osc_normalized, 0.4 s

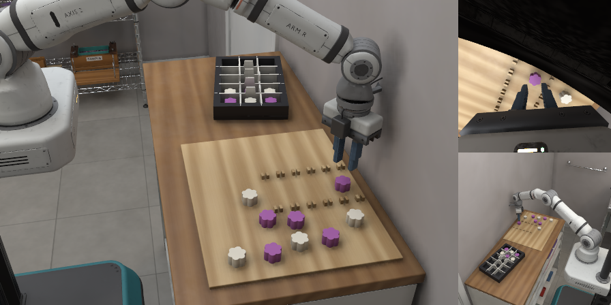R 726 -259 82, -1 0 -100, 50 -87 0, 28. Base. Camera 325 -1080 723, 15 80 -57, 98 -19 -1

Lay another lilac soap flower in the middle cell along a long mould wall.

[0.005, -0.004, -0.009, 0.000, 0.000, 0.000, 0.50, 0.000, 0.000, 0.000]
